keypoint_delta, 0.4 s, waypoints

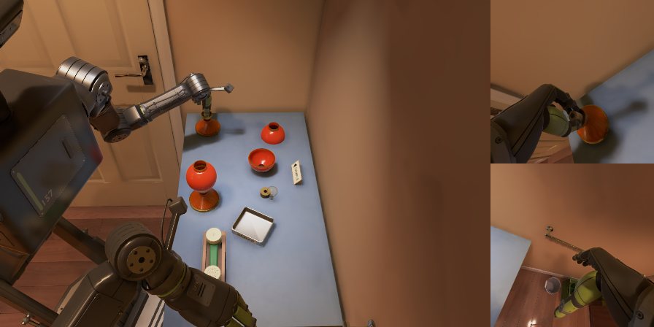R -44 666 240, 0 100 0, 96 0 -28, 96, tips 15 -12 123, 21 106 124, 4 106 125, -13 107 122, -28 104 102. L -140 956 1112, -1 100 1, 5 1 -100, 14, tips 16 -31 125, 24 -60 126, 6 -61 126, -10 -40 66, -21 -39 60. Base. Camera 1054, 1 75 66, 100 -1 0

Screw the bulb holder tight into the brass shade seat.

R500500500 L498504498486500520515500482t501472489i498513495m500511494r500500495l501499495 B500500500
